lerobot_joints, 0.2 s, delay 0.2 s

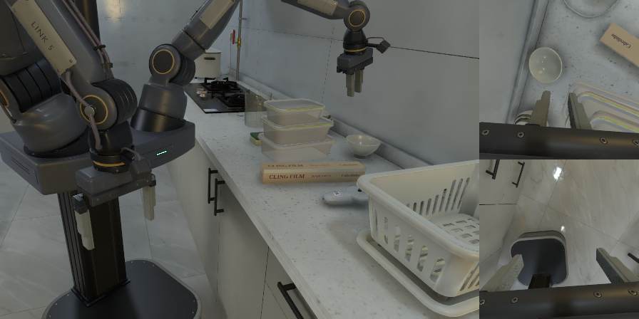R joints -4 33 -3 118 -33 34 29, 398 -200 909, 0 0 -100, 0 -100 0, 110. L joints 21 29 -16 67 -22 63 -41, 482 579 1074, 6 27 -96, -23 -93 -28, 26. Torso joints 568. Base. Camera 866 -455 1264, -57 72 -39, 76 64 6
{"right_j1.pos": -3.8, "right_j2.pos": 32.7, "right_j3.pos": -3.5, "right_j4.pos": 117.8, "right_j5.pos": -33.4, "right_j6.pos": 34.5, "right_j7.pos": 29.5, "right_grip.pos": 100, "left_j1.pos": 20.8, "left_j2.pos": 28.9, "left_j3.pos": -15.8, "left_j4.pos": 67.1, "left_j5.pos": -22.3, "left_j6.pos": 62.6, "left_j7.pos": -41.0, "left_grip.pos": 24, "t1.pos": 567.8, "forward.pos": 0.0, "left.pos": 0.0, "turn_left.pos": 0.0}

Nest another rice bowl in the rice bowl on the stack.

{"right_j1.pos": -3.9, "right_j2.pos": 32.7, "right_j3.pos": -3.5, "right_j4.pos": 117.9, "right_j5.pos": -33.4, "right_j6.pos": 34.5, "right_j7.pos": 29.5, "right_grip.pos": 100, "left_j1.pos": 23.5, "left_j2.pos": 40.1, "left_j3.pos": -17.5, "left_j4.pos": 62.5, "left_j5.pos": -20.3, "left_j6.pos": 57.1, "left_j7.pos": -32.5, "left_grip.pos": 24, "t1.pos": 567.8, "forward.pos": 0.0, "left.pos": 0.0, "turn_left.pos": 0.0}
